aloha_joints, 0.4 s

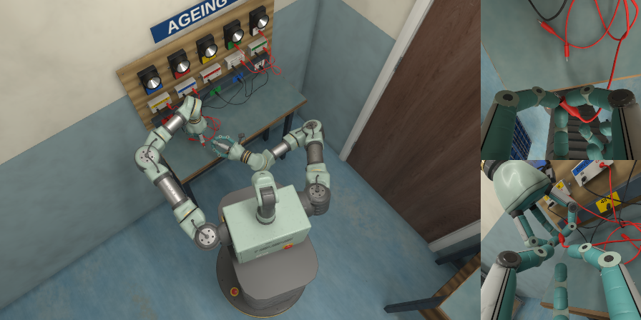R joints 75 29 -103 132 -5 -74 -87, 492 67 960, 73 68 0, 28 -30 -91, 22, tips 0 -19 146, 16 10 147, -16 10 147. L joints 107 25 -99 84 -110 109 -32, 550 127 953, 0 1 -100, 58 -81 0, 9, tips 0 16 132, 9 -5 132, -10 -6 132. Torso joints 265. Base. Camera -291 160 2298, 44 -12 -89, -32 -95 -3
[1.865, 0.436, -1.732, 1.462, -1.925, 1.905, -0.557, 0.07, 0.000, 0.016, 0.132, 0.009, -0.005, 0.132, -0.010, -0.006, 0.132, 1.316, 0.500, -1.789, 2.303, -0.090, -1.299, -1.522, 0.16, 0.000, -0.019, 0.146, 0.016, 0.010, 0.147, -0.016, 0.010, 0.147, 0.265, 0.000, 0.000, 0.000]

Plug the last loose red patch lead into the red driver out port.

[1.865, 0.436, -1.732, 1.462, -1.925, 1.905, -0.558, 0.00, 0.000, 0.010, 0.128, 0.006, 0.000, 0.129, -0.009, -0.002, 0.130, 1.418, 0.428, -1.767, 2.242, 0.170, -1.345, -1.543, 0.18, 0.000, -0.021, 0.146, 0.018, 0.011, 0.147, -0.017, 0.011, 0.147, 0.265, 0.000, 0.000, 0.000]
